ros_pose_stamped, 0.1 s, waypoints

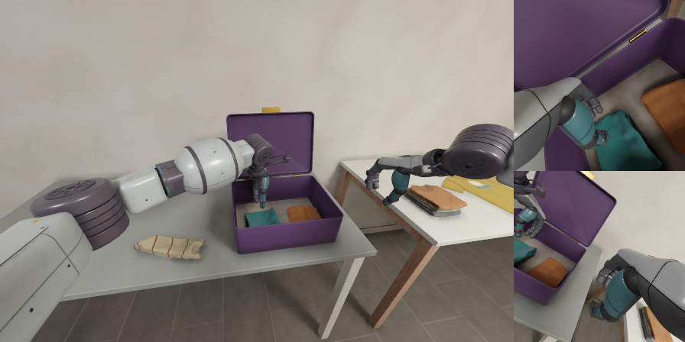R 652 -462 1029, 14 0 -99, 99 1 14, 50, tips 21 23 153, 30 93 154, 6 93 154. L 831 -114 889, -33 0 -95, -95 0 33, 40, tips 21 -28 153, 30 -88 155, 6 -88 155. Base. Head -8 30. Camera 237 -13 1380, 86 -12 -50, -14 -99 0
right_pose: {position: {x: 0.6523, y: -0.4621, z: 1.0286}, orientation: {x: 0.703, y: 0.707, z: 0.052, w: 0.049}}
right_gripper: {position: 0.0496}
right_thumb: {thumb_x: 0.0208, thumb_y: 0.0231, thumb_z: 0.1530}
right_index: {index_x: 0.0301, index_y: 0.0928, index_z: 0.1543}
right_middle: {middle_x: 0.0056, middle_y: 0.0934, middle_z: 0.1543}
left_pose: {position: {x: 0.8311, y: -0.1140, z: 0.8890}, orientation: {x: 0.696, y: -0.698, z: -0.116, w: 0.118}}
left_gripper: {position: 0.0397}
left_thumb: {thumb_x: 0.0209, thumb_y: -0.0280, thumb_z: 0.1529}
left_index: {index_x: 0.0297, index_y: -0.0882, index_z: 0.1548}
left_middle: {middle_x: 0.0055, middle_y: -0.0880, middle_z: 0.1546}
base: {forward: 0.0000, left: 0.0000, turn_left: 0.000}
head: {pan: -0.138, tilt: 0.524}

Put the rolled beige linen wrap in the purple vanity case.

right_pose: {position: {x: 0.6528, y: -0.4615, z: 1.0294}, orientation: {x: 0.703, y: 0.707, z: 0.051, w: 0.050}}
right_gripper: {position: 0.0490}
right_thumb: {thumb_x: 0.0209, thumb_y: 0.0228, thumb_z: 0.1530}
right_index: {index_x: 0.0301, index_y: 0.0929, index_z: 0.1543}
right_middle: {middle_x: 0.0056, middle_y: 0.0935, middle_z: 0.1543}
left_pose: {position: {x: 0.8316, y: -0.1132, z: 0.9271}, orientation: {x: 0.703, y: -0.705, z: -0.067, w: 0.068}}
left_gripper: {position: 0.0399}
left_thumb: {thumb_x: 0.0210, thumb_y: -0.0277, thumb_z: 0.1530}
left_index: {index_x: 0.0296, index_y: -0.0883, index_z: 0.1548}
left_middle: {middle_x: 0.0056, middle_y: -0.0881, middle_z: 0.1546}
base: {forward: 0.0000, left: 0.0006, turn_left: 0.000}
head: {pan: -0.140, tilt: 0.524}
